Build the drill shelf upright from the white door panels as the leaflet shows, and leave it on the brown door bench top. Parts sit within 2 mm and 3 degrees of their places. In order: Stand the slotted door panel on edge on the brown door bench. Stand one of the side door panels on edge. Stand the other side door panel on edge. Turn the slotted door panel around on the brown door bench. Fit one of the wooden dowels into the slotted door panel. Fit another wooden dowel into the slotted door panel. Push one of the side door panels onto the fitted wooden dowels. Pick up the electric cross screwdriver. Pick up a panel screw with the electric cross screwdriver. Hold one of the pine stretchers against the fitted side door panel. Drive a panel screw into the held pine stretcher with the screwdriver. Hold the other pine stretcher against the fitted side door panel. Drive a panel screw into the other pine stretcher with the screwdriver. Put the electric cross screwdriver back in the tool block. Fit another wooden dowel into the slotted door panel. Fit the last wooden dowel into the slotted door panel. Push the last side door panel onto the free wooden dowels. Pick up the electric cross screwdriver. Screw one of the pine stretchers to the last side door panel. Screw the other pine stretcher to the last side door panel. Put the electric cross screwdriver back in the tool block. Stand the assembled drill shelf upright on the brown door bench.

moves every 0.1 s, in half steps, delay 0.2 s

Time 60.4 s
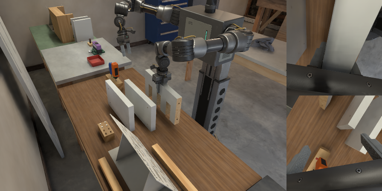C537 R470655573519593468477473407110e474589655 L526693518500600500588500548035e543599465

hold
hold
hold
L502490500498498500500
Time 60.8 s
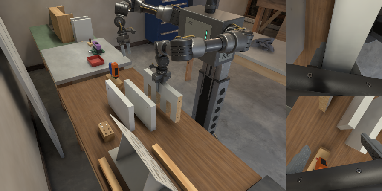C537 R471654573519593468477473407110e474589655 L526693520500600501586499551035e542599467

hold
L502490500
L502490500
hold
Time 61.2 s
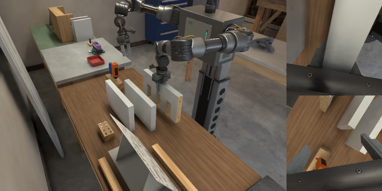C537 R471654573519593468477473407110e474589655 L526693520500600500586500552035e542599467

hold
hold
L502496502
L502504502
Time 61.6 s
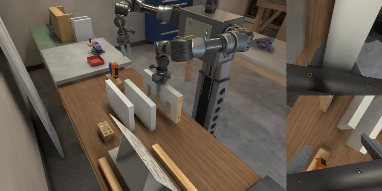C537 R471654573519593468477473407110e474589655 L526693520500600500586500552035e542599467

L502516502
L502524500
L502528500
L502526500500500502500
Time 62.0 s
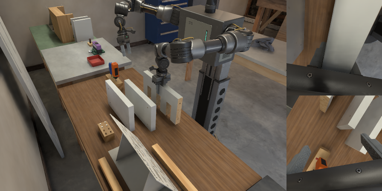C537 R471654573519593468477473407110e474589655 L526697520500600500586500552035e542602467

L502520502
L502512502
L502506502
L502502502
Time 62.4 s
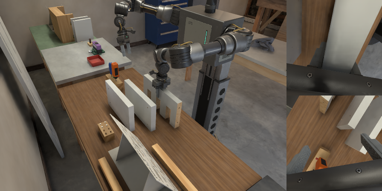C537 R471654573519593468477473407110e474589655 L526704520499600500586500551035e542608467

L502498502
L502498500
hold
hold
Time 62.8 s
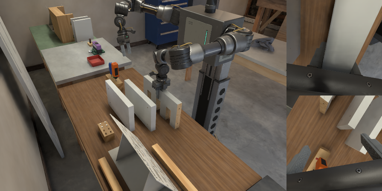C537 R471654574519593468477473407110e474589655 L526706520500600500586500552035e542610467

R499502492498494502500
R497504484495486507500 L502496500500500500507
R493506473492474512500 L502494500
R489510463489464518500 L502502500500500500532
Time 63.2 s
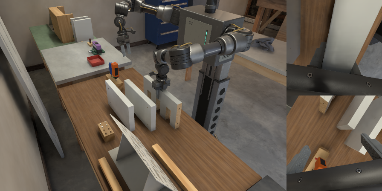C537 R470655573519593468480472406110e474589655 L526706520500600500586500551035e542610467

R487514454486456523500 L502500502
R486516448484452525500 L502500500498500498522
R483516444484450525500
R483516444484450525500 L500500500500500500500
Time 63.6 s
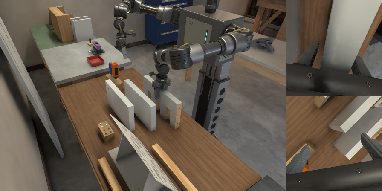C537 R468657565516592465509464407110e472589650 L526706520500600500586500551070e542610467

R483516444484450525500e491502461
R483514444484448525484e491502465 L502496500e500492500
R483514444482448526500e491504465 L502486500e496482499
R485516444482448526467 L502470500
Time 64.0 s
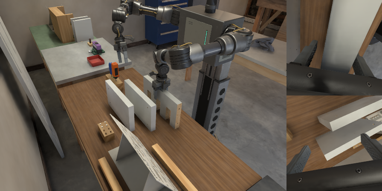C537 R464661554513591461546460421110e469591642 L526706520500600500586500551071e542610468

R486516446482448526500 L500448500
R485516444483448528471 L500428498
R485514444483448528500 L502412491500502500500e509406494
R485514444484450525479 L506406478502506502500e523396479
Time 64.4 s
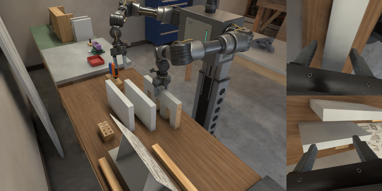C537 R461663544512589456574462445077e467592634 L526700520500600500586500551071e542605467

R486514446484450525500 L512412457505514505500e543412449
R487516443482448526479 L520424433506522509500
R487516443483448528500 L527438407508530511500
R487516443484450525494 L532450390510536512500
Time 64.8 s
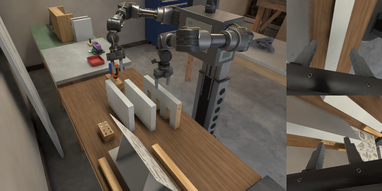C537 R458667532514586450596475484035e466594626 L528680514497600502589502546071e546587462

R486514448486454523500 L535454383511538514500
R489512455486458521500 L537454381511540514500
R492508467489468516500 L537454381511540514500e658492399
R494506481492480512500 L537454383511540516500e662496419
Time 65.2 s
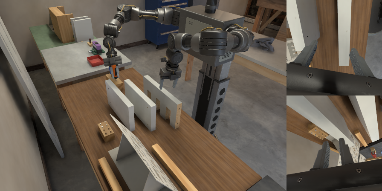C537 R455670521517583447598492519022e466596616 L534670492489599510597508523071e567580439

R498502490497490507500 L537454383509540517500
L537454385509540515500
L533458396508536513500
L528464409508530511500
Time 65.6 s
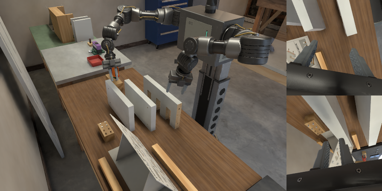C537 R454671517518582446595500532022e466597611 L541661468483596522598518497071e599580421

L520474433506522509500
L512482457503516506500
L506490480
L501496494
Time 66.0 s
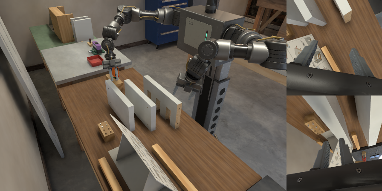C537 R454671517518582446595500532022e466597611 L546654452481593531594526479071e618582416

L500500500500500500500
hold
hold
hold
hold
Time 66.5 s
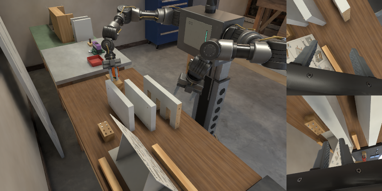C537 R454671517518582446595500532022e466597611 L546653450481593531594527477071e620582416

L498500500
hold
hold
hold
B504500504
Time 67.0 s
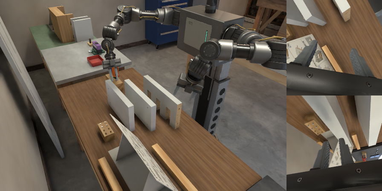C537 R454671517518582446595500532022e466597611 L546653450481593531594527477071e620582416

B516500514
L498502498 B531501529
R492506491 B543502541
R493508487 L494508489 B550502546
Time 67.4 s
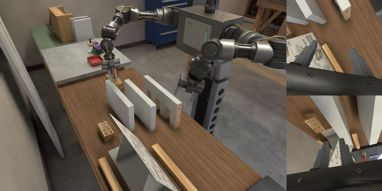C537 R452670512519582446594501534022e463597607 L546653447480593530594527480071e620582414

B550502544
B541502538
R508492509498500500500 B530501528
B514500512
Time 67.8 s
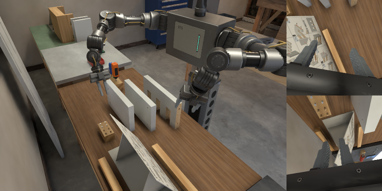C537 R443672476527582450588499547022e443597576 L545654425477593528596526493071e623582406

R505492513 L504494511
L502494510
hold
hold
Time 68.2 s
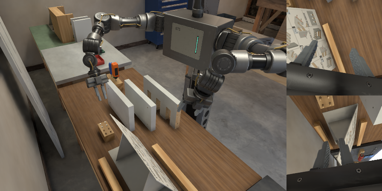C537 R443672468529582451586500550022e436597563 L546654421475593527596527496071e625582402

hold
hold
hold
R501498504
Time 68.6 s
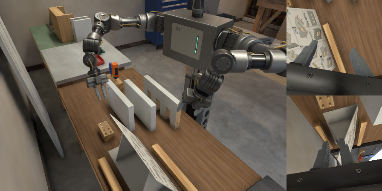C537 R443672469529582450587500550022e436597564 L546654421475593527596527496071e625582402

hold
hold
R500518498
R500536500
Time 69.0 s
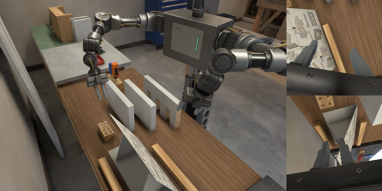C537 R443671469529582450587500550022e436597564 L546653422475593527596527496071e625582402

R500568502
R498590500
R498606500
R496604501
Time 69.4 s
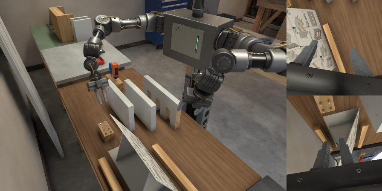C537 R443681469529582450587500550022e436601563 L546653422475593527596527496071e625582402

R498580500
R500554502
R500526502
hold
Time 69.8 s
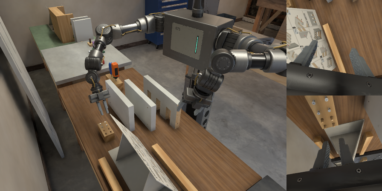C537 R442699469529582450586500550022e438613560 L546654421475593527596527496071e625582402

hold
R500500500
hold
R502504498
R503510495
R506520491
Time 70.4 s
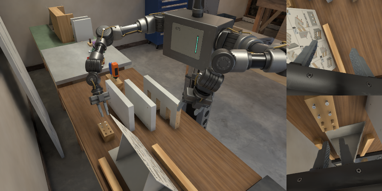C537 R442702469529582450587500550022e438616559 L546654421475593527596527496071e625582402

R510532486
R513542481
R514550479
R515548481
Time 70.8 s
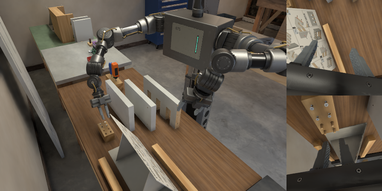C537 R444705467529582450587500550022e440618557 L546654421475593527596527496071e625582402

R510544486
R506536491
R503530495
R500524500
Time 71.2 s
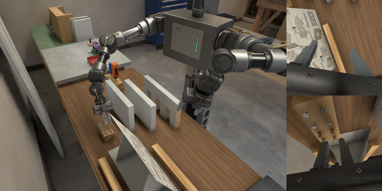C537 R446716463529582450587500550022e443625551 L546654421475593527596527496071e625582402

R500520500
R500514500
R502510500
hold
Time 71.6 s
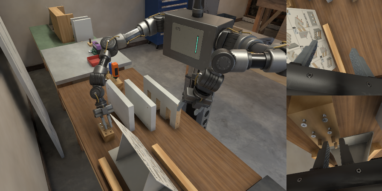C537 R446721463529582450587500550022e445629549 L546654421475593527596527496071e625582402

hold
hold
R498500500500500500478
hold
hold
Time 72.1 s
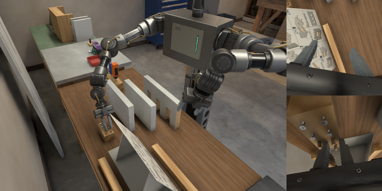C537 R447722463529582450587500550022e446630549 L546654421475593527596527496071e625582402

hold
hold
hold
hold
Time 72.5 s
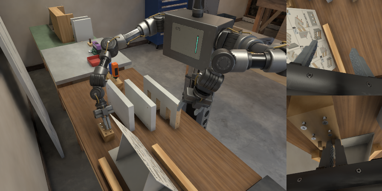C537 R446722463529582450587500550006e446630549 L546654421475593527596527496071e625582402

hold
R500496502 L491504516502494498500
R500490502 L480508536504488497500
R500480500 L464516566505480493500
R500472500 L450522589506472491500
R500460502502502498500 L436526612508464488500e404498498
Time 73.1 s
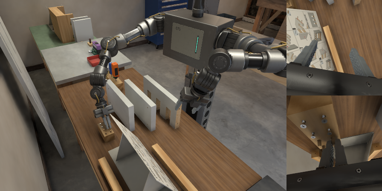C537 R446720463529582450587500550006e445630549 L544655426475593527597525502071e623582402

R499448506503504495500 L431530621510460488500e385498505
R503434516508512490500 L428530628510458488500e368502515
R509424525513520483500 L428530628510458488503e359508527
R513416536518530476500 L427530630510458488500e353510538
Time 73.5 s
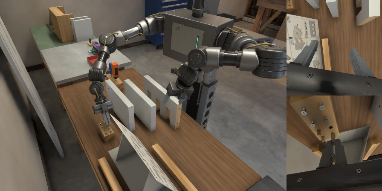C537 R446712464529582451588498548006e443624551 L531660448477594526595516527071e605582402

R515412546523536469500 L428528626510458490500e355512552
R516410552526540467500 L434528616508460490500e366516558
R516410554528542464500 L442526605508466490500e383518561
R518410554528544464500 L456518580507474493500e416510551
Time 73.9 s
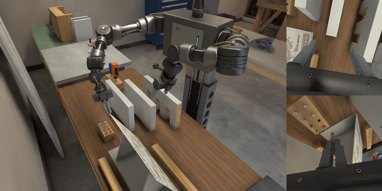C537 R449695471533583454594477526006e438615560 L517666474477594525584506554074e576584410

R518416554527544462500 L471512552505482495500
R520428551527544462500 L486504525
R520444551527544462500
R520464551528544464500 L500500500
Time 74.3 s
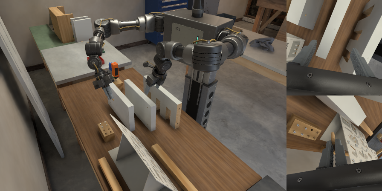C537 R452678482540581458588453492006e434607571 L509670488478594525574499567074e557587421

R518482554528544464500e494506552
R516494552527542462500e495514550
R516498552527544462500e496520552
R518500552526544465500e497524558
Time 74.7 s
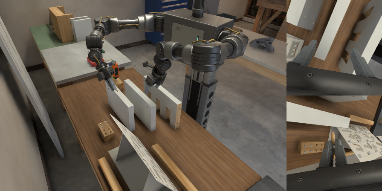C537 R456671491546579459569439461006e433607581 L509670489478594525574499567074e556587422

R518496550526544465500e502518563
R518498550526542465500
R518496550526542465500
R516498550528544464500
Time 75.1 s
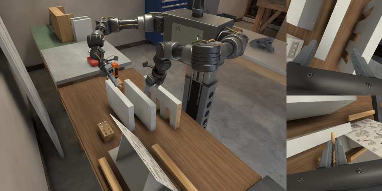C537 R460671503554573457532436430006e433611593 L509670489478594525574499567074e556587422

R516498550526544465500
R516500550526542465500
R516502550526542465500
R515502548526544465500
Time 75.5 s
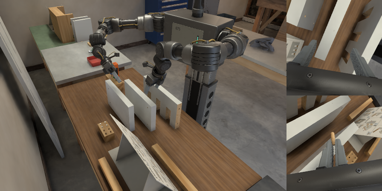C537 R463671513557567453493447416006e434615606 L509670489478594525574499567074e556587422

R515502548526544465500
R513502548528544464500
R513504548526542465500
R512504544524540467500
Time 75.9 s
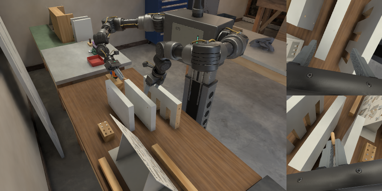C537 R466671522558562447456469416006e438617620 L509670489478594525574499567074e556587422

R512502541521536470500
R510502531516526477500
R506500519512516486500
R502500510507508493500 L500500500500498500500
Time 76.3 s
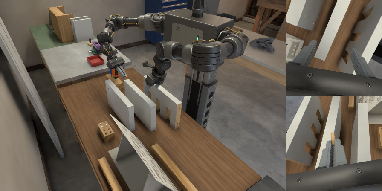C537 R469672531556558441430494429006e443617632 L509670489478594525574499567074e556587422

hold
hold
hold
B496500496
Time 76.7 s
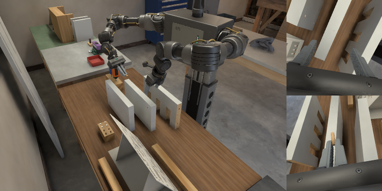C537 R469672533556557440426500432006e445617636 L509670489478594525573499568074e556587422

B484500485
B469501470
R508496511498502500500 B456502456
B450502451
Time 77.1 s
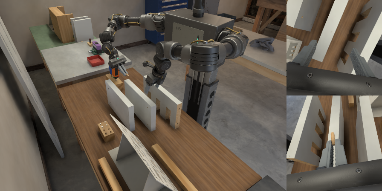C537 R471672538555558439425501434006e448617639 L510671493479594526575499566074e556587424

B450502453
B457502460
B470501471
B486501487
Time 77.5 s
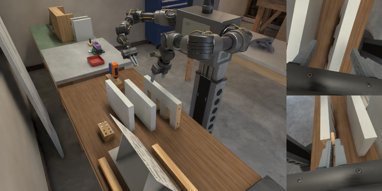C537 R486671566546557432417500444006e478617671 L519670517481594528583500556074e555587442

R492502489
hold
R497502496
L504498501
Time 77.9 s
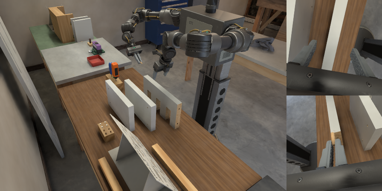C537 R492672576542557429414500449006e490617682 L523670524483594529586499552074e555587449

hold
hold
hold
hold
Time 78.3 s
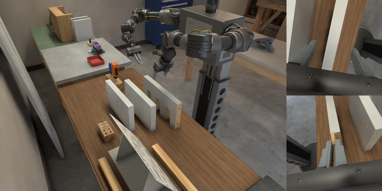C537 R493672575542557429414500449006e490617681 L523670524483594529586500552074e555587449

hold
R502498502
R502500500 B500500500
R502516500 L506500491
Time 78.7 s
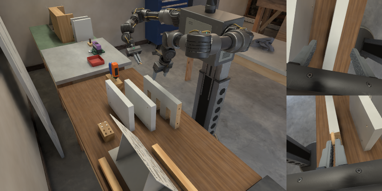C537 R492672575542557430414500449006e490617681 L523670524483594529585499552074e555587449

R502536498 L511500484
R501564496 L511500484
R503590493
R505616493
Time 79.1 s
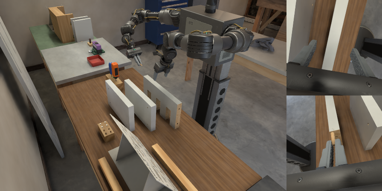C537 R493676575542557430414500449006e489618680 L524670522483594529585499552074e557587447

R505632493
R505628495
R505614495
R503586495e497540472
